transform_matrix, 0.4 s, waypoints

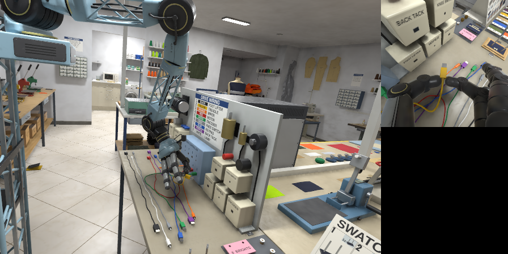R 615 -198 134, 41 -56 -72, -78 -62 4, 6, tips 0 -19 160, 30 94 176, 0 11 161, -30 105 172. Base. Camera 230 -982 565, 43 87 -24, 90 -41 11
matrix: 0.471 -0.780 0.411 0.615 -0.547 -0.624 -0.558 -0.198 0.692 0.038 -0.721 0.134; gripper: 0.006; thumb: 0.000 -0.019 0.160; index: 0.030 0.094 0.176; middle: 0.000 0.011 0.161; ring: -0.030 0.105 0.172
base: 0.000 0.000 0.000

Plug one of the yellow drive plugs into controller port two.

matrix: 0.647 -0.430 0.629 0.625 -0.311 -0.903 -0.297 -0.107 0.696 -0.004 -0.718 0.125; gripper: 0.000; thumb: 0.000 0.002 0.146; middle: 0.000 -0.019 0.139; ring: -0.030 0.107 0.171
